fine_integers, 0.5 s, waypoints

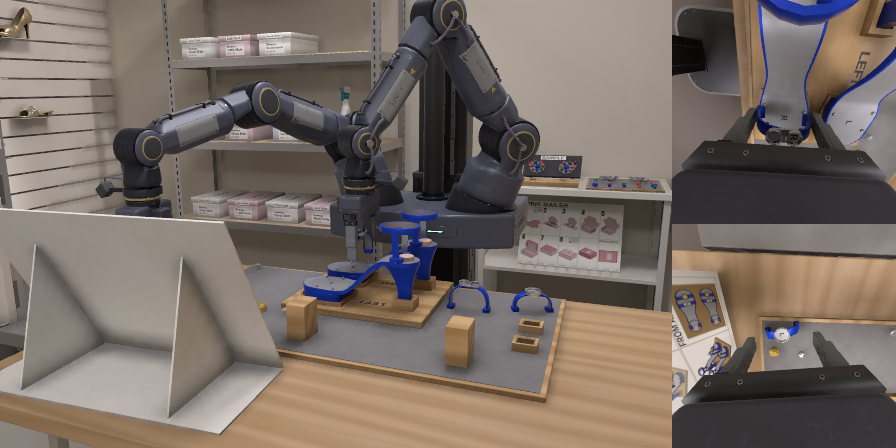R 675 -352 884, 0 0 -100, -99 -12 0, 82. L 381 -47 873, 0 1 -100, 100 0 0, 78. Base. Camera 1524 409 1199, -89 -40 -22, -40 91 -2
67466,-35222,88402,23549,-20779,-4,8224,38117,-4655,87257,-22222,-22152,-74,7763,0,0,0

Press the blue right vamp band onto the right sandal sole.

67463,-35213,88408,23545,-20776,5,8224,38216,-4616,85128,-22112,-22234,139,6826,13,-16,2
